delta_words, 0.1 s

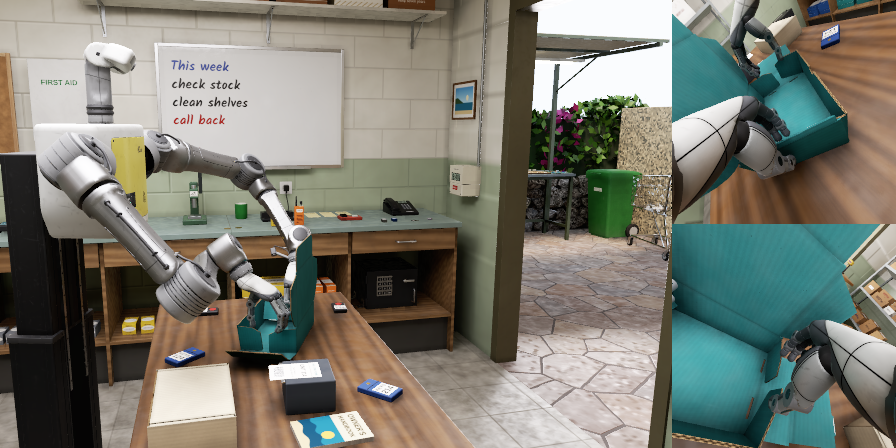R -186 534 1443, 1 100 0, 95 -1 -31, 66, tips 12 10 134, 25 92 135, 6 92 135, -11 93 132. L -139 570 1681, 0 100 0, 1 0 100, 33, tips 16 -33 134, 25 -82 135, 7 -83 135, -11 -82 132. Base. Camera 619, 0 17 98, 100 0 0

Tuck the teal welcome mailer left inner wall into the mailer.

R left 2 down 6 near 1 tipleft 1 close 1t500500500i500497501m500500500r500500500 L down 1 tipaway 0 close 3t501497499i500500500m500501500r500501499 B500500500
